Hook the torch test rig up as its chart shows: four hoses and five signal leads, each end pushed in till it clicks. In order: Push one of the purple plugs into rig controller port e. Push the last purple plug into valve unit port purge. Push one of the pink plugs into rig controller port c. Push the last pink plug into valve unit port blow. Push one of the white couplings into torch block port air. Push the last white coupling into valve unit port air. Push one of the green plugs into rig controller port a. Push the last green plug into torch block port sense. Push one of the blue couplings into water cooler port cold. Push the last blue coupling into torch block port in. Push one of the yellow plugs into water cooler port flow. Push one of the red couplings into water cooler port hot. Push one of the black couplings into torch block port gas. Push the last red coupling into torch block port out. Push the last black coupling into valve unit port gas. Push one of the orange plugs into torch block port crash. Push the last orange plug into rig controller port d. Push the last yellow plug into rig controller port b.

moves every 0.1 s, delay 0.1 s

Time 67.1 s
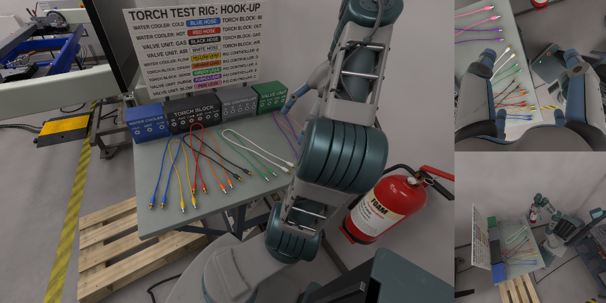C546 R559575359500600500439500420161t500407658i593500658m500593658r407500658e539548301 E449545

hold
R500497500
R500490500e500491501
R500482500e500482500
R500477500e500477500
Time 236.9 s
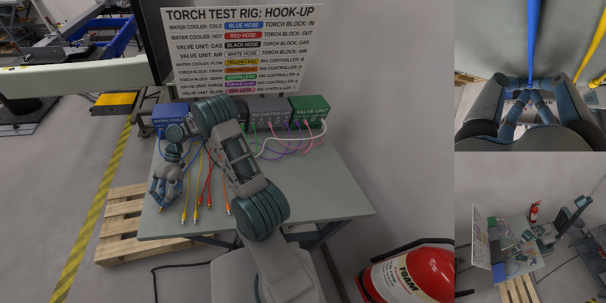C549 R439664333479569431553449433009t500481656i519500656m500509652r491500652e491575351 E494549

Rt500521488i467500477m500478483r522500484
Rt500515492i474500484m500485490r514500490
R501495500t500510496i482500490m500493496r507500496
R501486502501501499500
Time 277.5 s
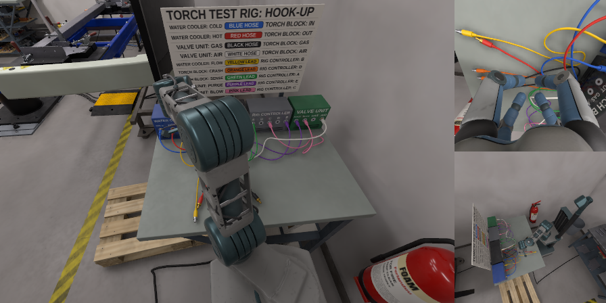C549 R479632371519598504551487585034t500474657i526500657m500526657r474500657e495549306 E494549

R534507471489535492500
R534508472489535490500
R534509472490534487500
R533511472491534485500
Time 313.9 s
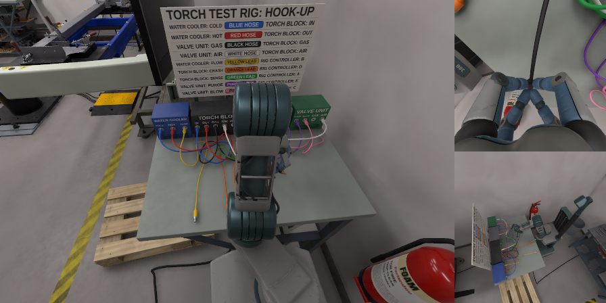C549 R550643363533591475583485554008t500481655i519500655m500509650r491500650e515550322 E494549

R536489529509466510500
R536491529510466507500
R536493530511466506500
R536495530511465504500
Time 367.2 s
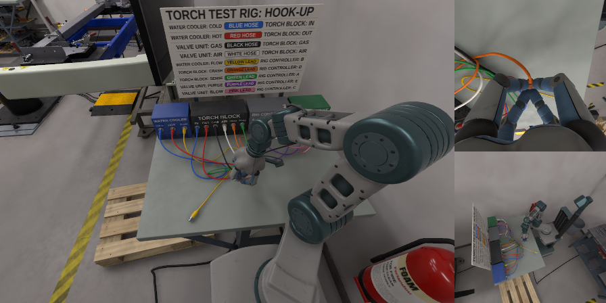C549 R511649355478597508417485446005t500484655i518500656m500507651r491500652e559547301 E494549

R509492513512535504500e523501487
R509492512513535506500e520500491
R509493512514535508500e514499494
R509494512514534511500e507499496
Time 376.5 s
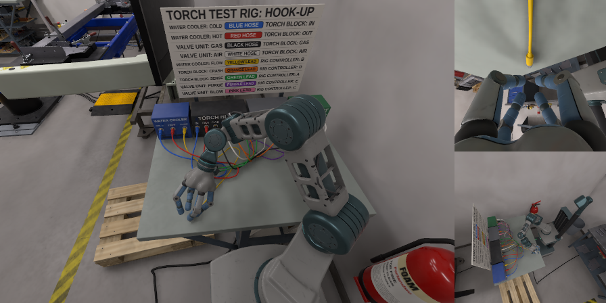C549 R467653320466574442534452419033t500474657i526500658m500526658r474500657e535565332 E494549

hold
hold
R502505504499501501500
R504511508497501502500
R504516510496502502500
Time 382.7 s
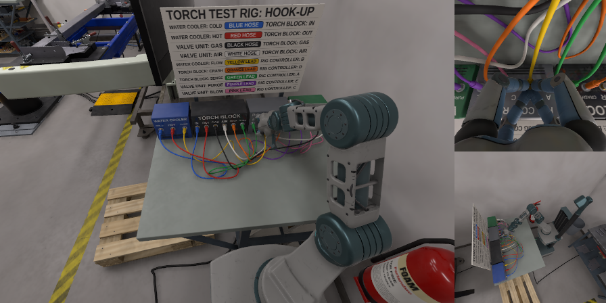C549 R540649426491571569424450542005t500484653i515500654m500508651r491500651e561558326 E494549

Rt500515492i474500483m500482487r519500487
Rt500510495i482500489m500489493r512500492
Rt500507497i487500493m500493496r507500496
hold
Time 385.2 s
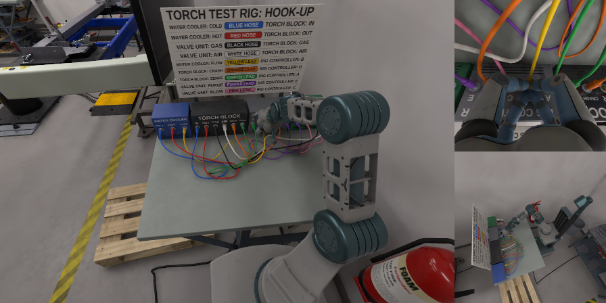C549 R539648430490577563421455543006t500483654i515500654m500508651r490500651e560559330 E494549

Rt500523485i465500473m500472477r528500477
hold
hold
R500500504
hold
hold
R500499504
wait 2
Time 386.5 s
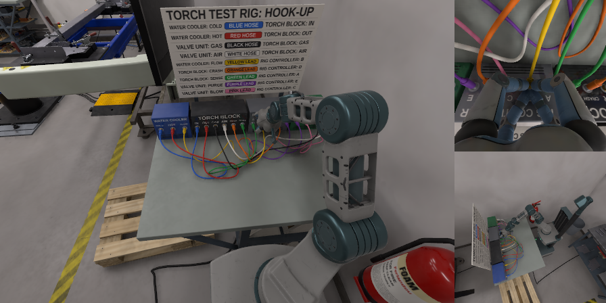C549 R539649430490578562421455543006t500483654i515500654m500508651r491500651e560559331 E494549

R500499509
R499499510
R500500509
hold
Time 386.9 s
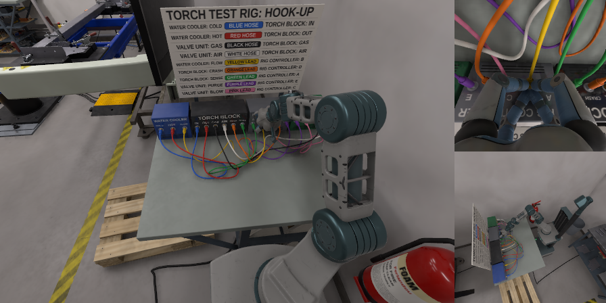C549 R539649431490578562421456543006t500483654i515500654m500508651r491500651e560560332 E494549

R500500509
hold
hold
R500499503t500522486i466500474m500474478
R500499499t500516491i475500483m500482487r519500487
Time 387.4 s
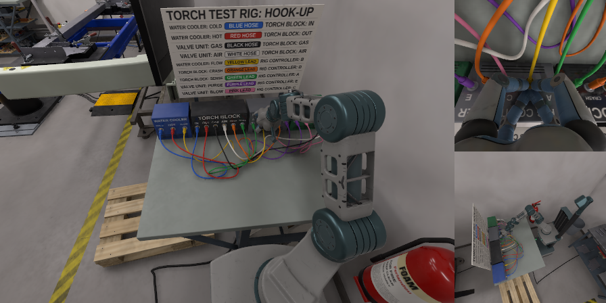C549 R539649432490578562421456543005t500483654i515500654m500508651r491500651e560560333 E494549

R500499497t500502499i494500496m500502500r500500499
R501498495t500492503i509500503m500517506r485500506
R501491492t500490504i512500504m500518506r484500506
R501483488t500489504i513500504m500514505
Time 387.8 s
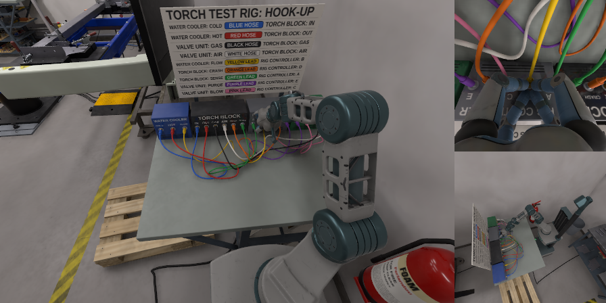C549 R539648430490577563422455542011t500482654i516500654m500512652r487500653e560559330 E494549

R502472481t500495502i507500502r493500502
R503465473t500499500i502500501
R504459463i499500500
R505456457t500501499
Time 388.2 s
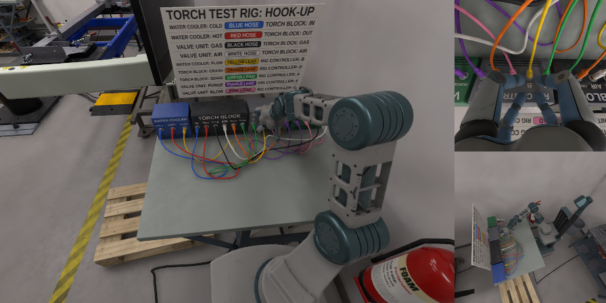C549 R540637422490577564422455542034t500472658i527500658m500526657r474500657e563553319 E494549

R505456454t500501500
R504459453
R504464457
R504469462
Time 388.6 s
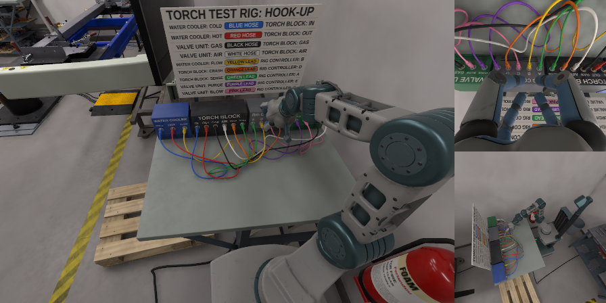C549 R542619404490576564422454542033t500474658i526500658m500526657r474500657e570547297 E494549

R504477472
R502485481
R500493491
R500498497
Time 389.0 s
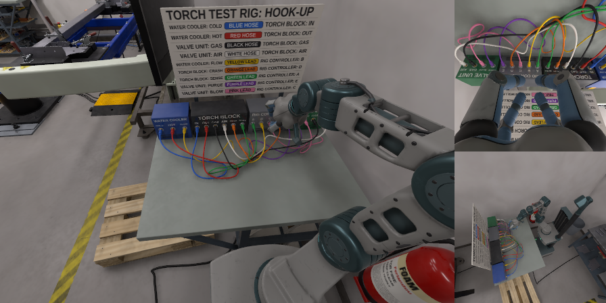C549 R544609391490576564422455542033t500474658i526500658m500526657r474500657e576547283 E494549

hold
hold
hold
hold
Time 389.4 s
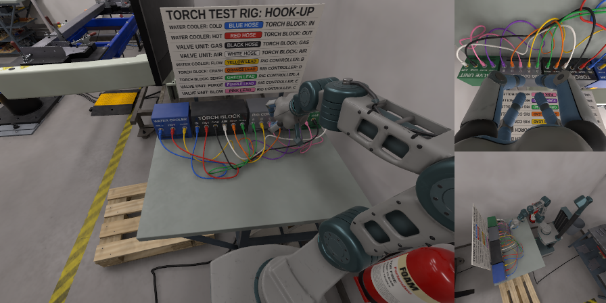C549 R544608390490577563421455542033t500474658i526500658m500526657r474500657e576547283 E494549

hold
hold
hold
hold
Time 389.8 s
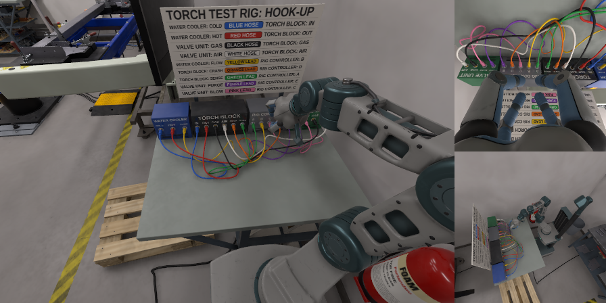C549 R544608390490577563421455542033t500474658i526500658m500526657r474500657e576547283 E494549

done
